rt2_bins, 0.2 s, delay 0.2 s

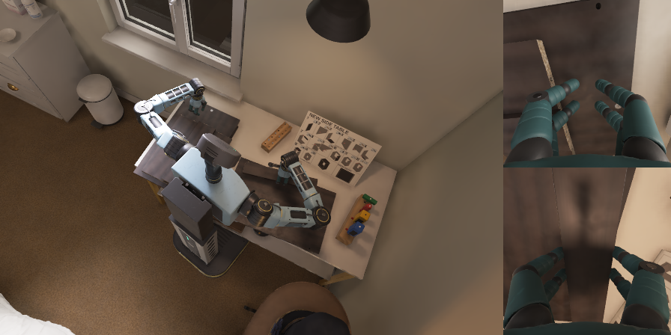R 390 -178 835, 0 1 -100, 90 44 1, 59, tips 19 -36 130, 19 40 131, -19 39 131, -19 -36 131. L 420 450 815, -1 4 -100, 100 8 -1, 21, tips 19 19 131, 19 -19 131, -19 -19 131, -19 20 131. Base. Camera -315 -355 2448, 36 19 -91, 62 -78 8

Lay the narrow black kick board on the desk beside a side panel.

0 128 110 121 130 129 122 154 128 128 128 128 128 128 128 128 128 128 128 128 128 128 128 128 128 128 206 128 128 128 128 128 128 128 128 128 128 128 128 128 128 128
